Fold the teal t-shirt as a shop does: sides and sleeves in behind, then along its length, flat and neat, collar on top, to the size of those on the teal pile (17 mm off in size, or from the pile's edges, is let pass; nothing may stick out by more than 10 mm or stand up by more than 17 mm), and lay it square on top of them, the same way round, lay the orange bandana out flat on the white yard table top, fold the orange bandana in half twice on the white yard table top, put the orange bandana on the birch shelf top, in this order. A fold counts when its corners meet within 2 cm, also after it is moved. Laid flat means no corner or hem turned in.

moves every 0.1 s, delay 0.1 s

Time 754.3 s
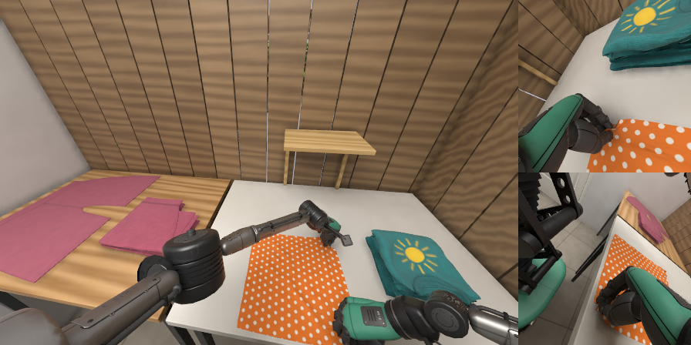C531 R553632285500600500403500525001t513540623i521555625m504558625r486563623l470562610e626545228 L560632352500600500418500442004t516461623i521444625m504440625r486438623l471435611e470567294

R503500499t500490500i499516499m499514499r501503499l501506499 L502502502t500509500i500483499m500491500r501494499l501495499e506495500
R503500500t500499500i499510499m499510499 L502502502t500502500i500488499e506496500
R504500500i500502500m500503500 L503501502l501499500e506496499
R504500500t499502500i500495501m500497501 L503501502t500496500i500495500m500497501r500501500l500502500e507495499
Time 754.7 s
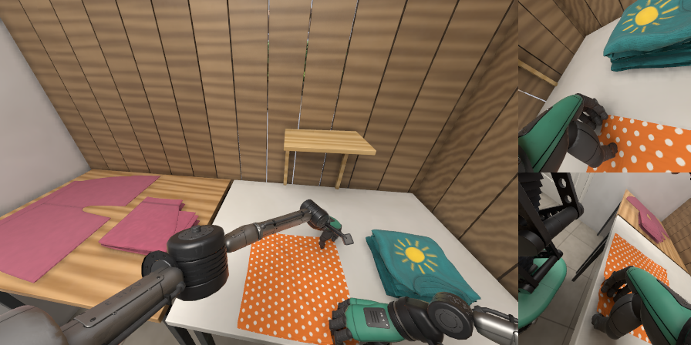C531 R554632284500600500403500525041t515520624i520577624m504576624r487572622l472573609e626544227 L561632353500600500419500442043t515481624i521421624m504426624r488427621l472424609e473565294

R504500499i501493501m500495501 L503501502t501490499i500504501m500500501l500502500e507495499
R503500499m500495501 L503501502t501483497i500510501m500503500r500501500e507496499
L503501501t502477494i500515499m500506499
R501500500m500498500 L502501501t501483495r500501500l500501500
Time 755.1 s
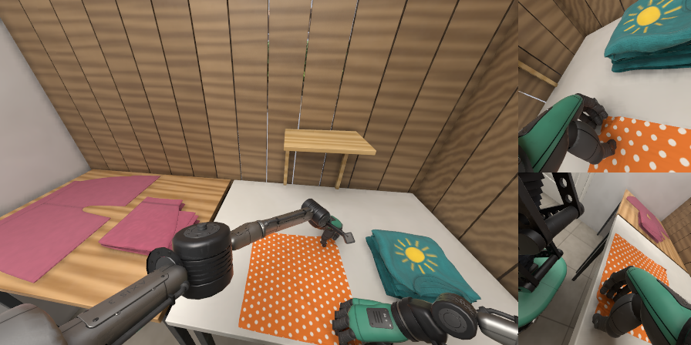C531 R555632284500600500403500525035t515522624i521572625m504573625r487572622l472574609e626544225 L562632354500600500419500442033t516472623i521422625m504427625r488428621l472426609e475562293

R501499500 L501499502t499515503i500501501m500499501r500498500l500498500
R501496500 L501496502i500496502m500496502
R501493500 L502492501t499519504i500494502r500498500
R501490500 L502490500i500498500
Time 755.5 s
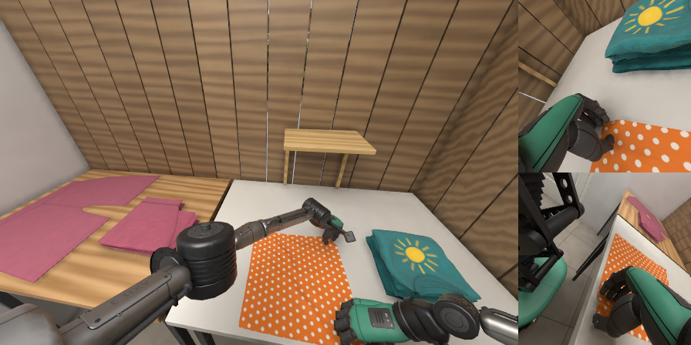C531 R555632284500600500403500525034t515522624i521571625m504571625r487572622l472574609e626543225 L563632354500600500419500442029t515473624i521429625m504428625r488427621l472425609e477562293

R501487499m500501500 L501487500
R500486500 L500486500
R500486500 L499486500
R500487500 L499487500
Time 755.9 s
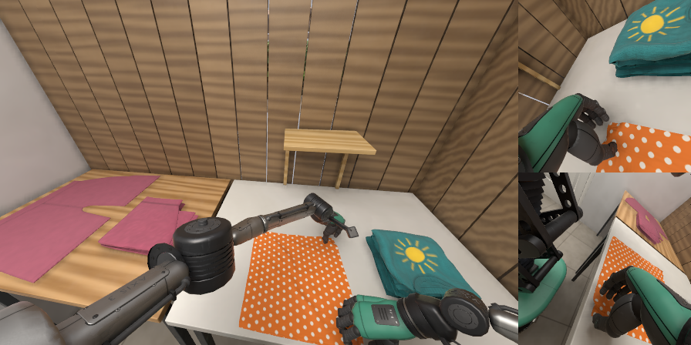C531 R556627284500600500403500525034t515522624i521571625m504571625r487572622l472574609e627542223 L563627354500600500418500442038t515479624i521427625m504426626r488426621l472424609e475560294

R500489500 L500490500
R499493500 L501492500
R500496500
hold
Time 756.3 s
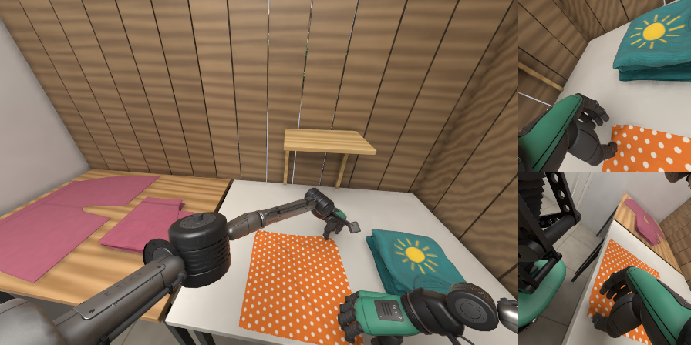C531 R556623284500600500403500525034t515522624i521571625m504572625r487572622l472574609e627541221 L563623354500600500418500442038t515479624i521427625m504426626r488426621l472424609e474559296

hold
hold
Rt500493500i500506500m500506500r500506500l500506500 L495499500t500505500i500495500m500495499r500495500l500495500
R501499500t500492500i500508500m500508500r500508500l500507500 L490498501500501500500t500506500i500494500m500494499r500494500l500494500
R501499501l500506500 L484497501500502500500m500495500
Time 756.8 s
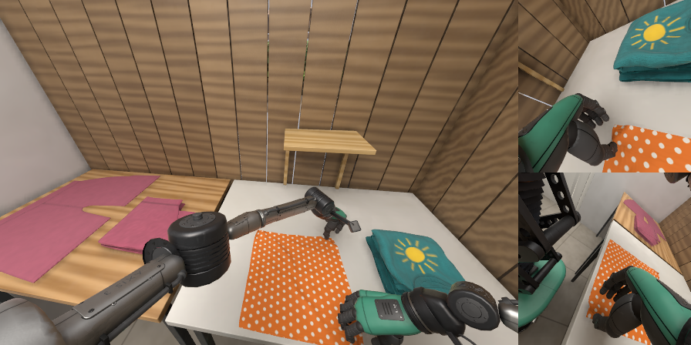C531 R556622284500600500403500525036t515521624i521572625m504573625r487573622l472575609e627540221 L563622354500600500418500442040t515480624i521426625m504425626r488425622l472423609e473559296

R502498501l500503500 L481497501500503500500t500503500
R502498502 L477496501500503500500
R503498502 L473495500500504500500
R503498504500499500500 L469494499499504500500e465498508
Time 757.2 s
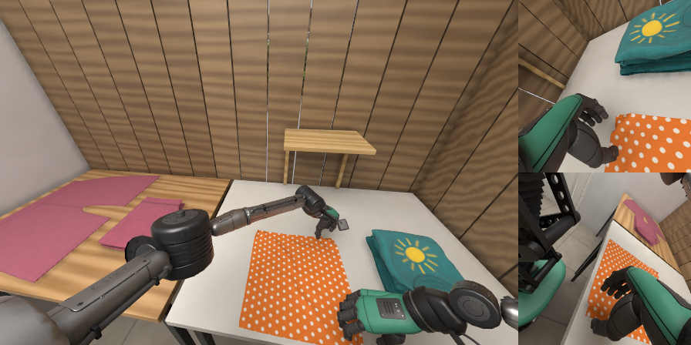C531 R557622284500600500403500525050t514515624i521579625m504580625r487580622l472582609e627540220 L556621355500600500417500445050t515485624i521421625m504420626r488420621l472418609e463560299

R503497505 L467494498499505500500e463498507
R503496508 L465493496499505500500e461498505
R503497509 L463495494499506500500
R503497511 L464494492500506500500
